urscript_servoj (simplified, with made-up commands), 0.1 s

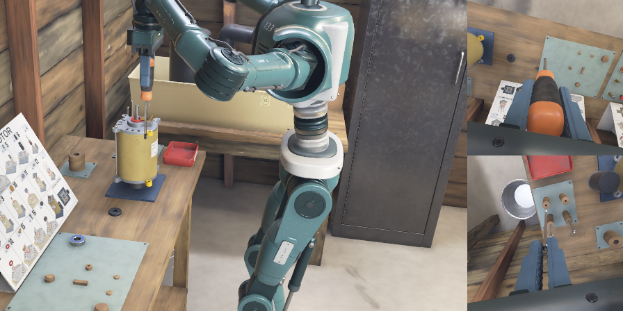R joints 103 47 -100 89 98 -90 41, 509 -262 340, 0 -1 -100, 0 100 -1, 8. L joints 110 65 -82 112 108 -110 50, 383 299 459, 2 0 -100, 1 100 0, 29. Torso joints 486. Base. Camera 67 1611 921, 7 -90 -43, -99 -11 7
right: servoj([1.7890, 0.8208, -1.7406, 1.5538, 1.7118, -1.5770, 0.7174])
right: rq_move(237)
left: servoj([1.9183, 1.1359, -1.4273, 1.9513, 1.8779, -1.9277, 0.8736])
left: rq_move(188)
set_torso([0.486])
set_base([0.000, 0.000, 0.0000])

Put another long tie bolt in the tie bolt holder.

right: servoj([1.7426, 0.8267, -1.7513, 1.5674, 1.6798, -1.5278, 0.7255])
right: rq_move(255)
left: servoj([1.9179, 1.1371, -1.4274, 1.9525, 1.8777, -1.9274, 0.8737])
left: rq_move(253)
